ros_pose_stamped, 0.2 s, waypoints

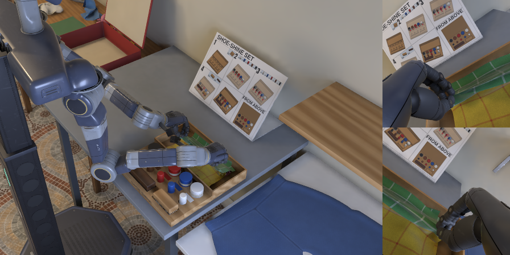R 471 -404 86, 29 8 -95, 95 12 30, 0, tips 16 37 123, 22 45 124, 7 44 124, -10 43 56, -22 42 51. L 456 -211 80, 29 -3 -96, -95 -14 -28, 0, tips 18 -44 122, 23 -57 126, 5 -52 124, -11 -43 56, -22 -42 51. Base. Camera -294 -1252 1290, 45 59 -67, 82 -58 4
right_pose: {position: {x: 0.4714, y: -0.4036, z: 0.0859}, orientation: {x: 0.652, y: 0.743, z: 0.127, w: 0.084}}
right_gripper: {position: 0.0000}
right_thumb: {thumb_x: 0.0164, thumb_y: 0.0370, thumb_z: 0.1233}
right_index: {index_x: 0.0223, index_y: 0.0449, index_z: 0.1238}
right_middle: {middle_x: 0.0070, middle_y: 0.0444, middle_z: 0.1243}
right_ring: {ring_x: -0.0101, ring_y: 0.0430, ring_z: 0.0559}
right_little: {little_x: -0.0219, little_y: 0.0417, little_z: 0.0509}
left_pose: {position: {x: 0.4564, y: -0.2115, z: 0.0804}, orientation: {x: -0.746, y: 0.650, z: -0.119, w: 0.083}}
left_gripper: {position: 0.0000}
left_thumb: {thumb_x: 0.0179, thumb_y: -0.0438, thumb_z: 0.1221}
left_index: {index_x: 0.0231, index_y: -0.0567, index_z: 0.1258}
left_middle: {middle_x: 0.0050, middle_y: -0.0521, middle_z: 0.1237}
left_ring: {ring_x: -0.0105, ring_y: -0.0430, ring_z: 0.0563}
left_little: {little_x: -0.0221, little_y: -0.0422, little_z: 0.0514}
base: {forward: 0.0000, left: 0.0000, turn_left: 0.000}

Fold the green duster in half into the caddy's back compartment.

right_pose: {position: {x: 0.4641, y: -0.4039, z: 0.0809}, orientation: {x: 0.652, y: 0.743, z: 0.127, w: 0.084}}
right_thumb: {thumb_x: 0.0168, thumb_y: 0.0528, thumb_z: 0.1165}
right_index: {index_x: 0.0197, index_y: 0.0373, index_z: 0.1201}
right_middle: {middle_x: 0.0054, middle_y: 0.0372, middle_z: 0.1195}
right_ring: {ring_x: -0.0103, ring_y: 0.0432, ring_z: 0.0559}
right_little: {little_x: -0.0214, little_y: 0.0417, little_z: 0.0508}
left_pose: {position: {x: 0.4495, y: -0.2123, z: 0.0758}, orientation: {x: -0.746, y: 0.650, z: -0.118, w: 0.083}}
left_thumb: {thumb_x: 0.0175, thumb_y: -0.0575, thumb_z: 0.1162}
left_index: {index_x: 0.0212, index_y: -0.0452, index_z: 0.1215}
left_middle: {middle_x: 0.0050, middle_y: -0.0465, middle_z: 0.1207}
left_ring: {ring_x: -0.0107, ring_y: -0.0432, ring_z: 0.0561}
left_little: {little_x: -0.0217, little_y: -0.0421, little_z: 0.0513}
base: {forward: 0.0000, left: 0.0001, turn_left: 0.001}
